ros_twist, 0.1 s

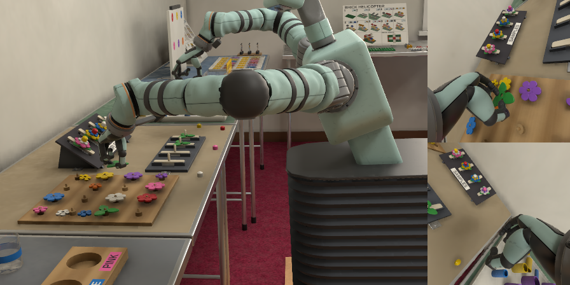R 548 -265 152, 0 0 -100, 98 18 0, 17, tips 14 18 90, 14 60 91, 6 36 62. L 624 299 49, 0 1 -100, -85 52 0, 6, tips 14 -26 90, 15 -51 91, 5 -38 53. Base. Camera 205 1478 453, 15 -95 -28, -99 -14 -4

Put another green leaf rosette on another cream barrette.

right_twist: {linear: {x: 0.000, y: 0.000, z: 0.000}, angular: {x: 0.00, y: 0.00, z: 0.00}}
right_gripper: {position: 0.017}
right_thumb: {thumb_x: 0.000, thumb_y: 0.000, thumb_z: 0.000}
right_index: {index_x: 0.000, index_y: 0.000, index_z: 0.000}
right_middle: {middle_x: 0.000, middle_y: 0.000, middle_z: 0.000}
left_twist: {linear: {x: -0.086, y: -0.202, z: 0.005}, angular: {x: -0.03, y: 0.00, z: 0.05}}
left_gripper: {position: 0.000}
left_thumb: {thumb_x: 0.000, thumb_y: 0.000, thumb_z: 0.000}
left_index: {index_x: 0.000, index_y: 0.000, index_z: 0.000}
left_middle: {middle_x: 0.000, middle_y: 0.000, middle_z: 0.000}
cmd_vel: {linear: {x: 0.000, y: 0.000}, angular: {z: 0.00}}
